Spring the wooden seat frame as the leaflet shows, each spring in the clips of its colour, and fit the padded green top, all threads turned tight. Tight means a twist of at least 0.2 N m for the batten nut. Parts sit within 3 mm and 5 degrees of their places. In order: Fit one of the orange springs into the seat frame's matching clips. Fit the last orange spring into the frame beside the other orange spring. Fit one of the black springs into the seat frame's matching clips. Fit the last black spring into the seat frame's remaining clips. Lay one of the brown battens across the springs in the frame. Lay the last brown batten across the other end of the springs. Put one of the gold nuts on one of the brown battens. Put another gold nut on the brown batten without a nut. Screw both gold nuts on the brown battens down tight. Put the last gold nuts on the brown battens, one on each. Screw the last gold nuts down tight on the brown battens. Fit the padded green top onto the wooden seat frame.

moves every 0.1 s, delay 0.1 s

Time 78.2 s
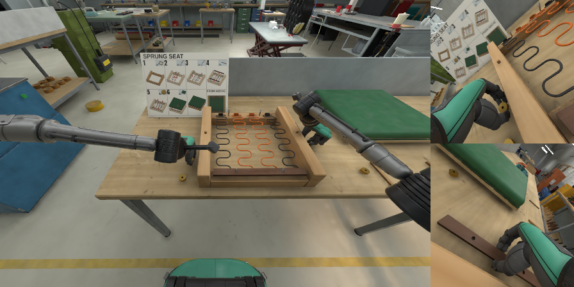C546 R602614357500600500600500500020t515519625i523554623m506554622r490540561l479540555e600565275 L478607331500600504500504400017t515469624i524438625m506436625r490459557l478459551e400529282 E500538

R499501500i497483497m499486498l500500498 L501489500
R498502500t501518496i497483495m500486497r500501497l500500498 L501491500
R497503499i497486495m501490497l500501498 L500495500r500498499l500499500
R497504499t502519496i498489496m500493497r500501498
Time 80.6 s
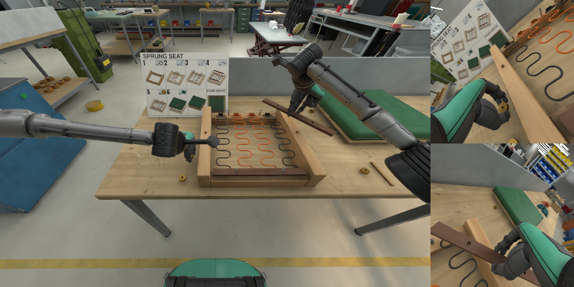C546 R579581370501600499585500552020t514512624i523546624m506548624r490543558l478541552e596554283 L478603330500600504500504400017t515469624i524438625m506436625r490457556l478458551e400527281 E500538

R472492517500481500500m500496498
R472493518501481501500l501500500
R471495518501481501500t501511499i499498499e490494507
R471496517500481500500i499497499r500500499
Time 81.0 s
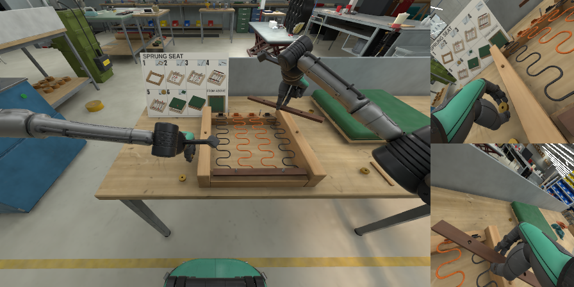C546 R567578378500600500567500574020t515512624i524547625m506547624r490543558l478541552e591552286 L478603330500600504500504400017t515469624i524438625m506436625r490457556l478458551e400527281 E500538

R471497518500481500500t501510499l500501499
R471499518500481501500i499498499m500495497
R470501519501481501500
R469503519501481500500 Lt500488496i499504499m500509496
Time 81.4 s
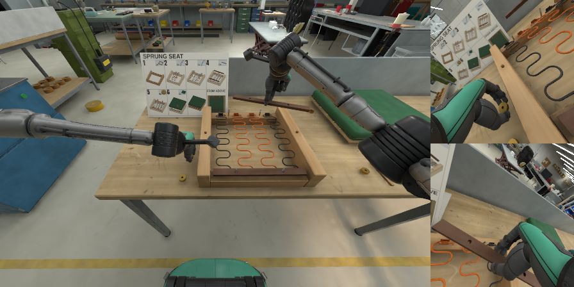C546 R554577385500600499544501590020t516512624i524547624m506547624r490543557l478542552e585550290 L478603330500600504500504400017t515469624i524438625m506436625r490457556l478458551e400527281 E500538

R468508519501481500500m499496498l500500501
R468512519500482500500
R471517518500483500500
R476522515501484501500m499496497l501500500
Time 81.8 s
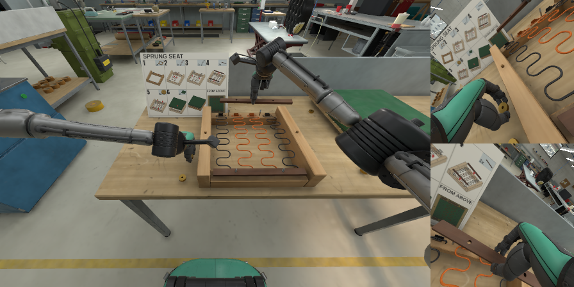C546 R539582395501600499515501599020t516512624i523546624m506546624r490543557l478542552e572548295 L478603330500600504500504400017t515470624i523438625m506437625r490457556l478458551e400527281 E500538

R485525509501487501500t501512499m500495497l501500499
R492523504500490500500i499498499r499500499
R498514502t501513499i499497499l500500499
hold
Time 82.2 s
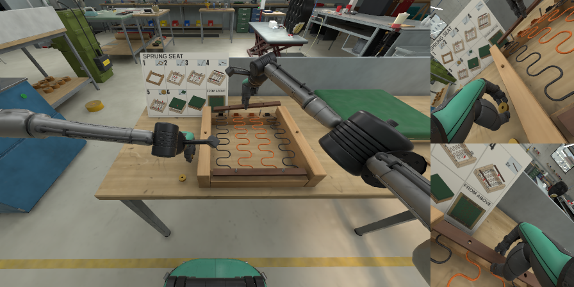C546 R535591397501600499500501600019t516511624i523546624m507546623r490543557l479542552e568550295 L478603330500600504500504400017t515470624i523438625m506437625r490457556l478458551e400527281 E500538

R500500500501500501500i500498499
Rt500512499m498496498
Rt500511499m498497498
Rt500510500i499499500
